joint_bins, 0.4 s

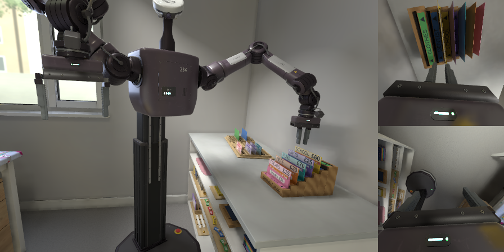R joints 18 135 -9 130 -68 40 127, 319 -383 1134, 0 0 -100, 0 -100 0, 110. L joints -34 129 -3 88 -46 33 72, 451 525 978, 0 -1 -100, -66 -75 0, 20. Torso joints 761. Base. Camera 821 -428 1198, -79 59 -19, 59 81 4

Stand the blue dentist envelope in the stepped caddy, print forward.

128 128 128 128 128 128 128 255 138 131 106 132 141 131 69 46 128 128 128 128
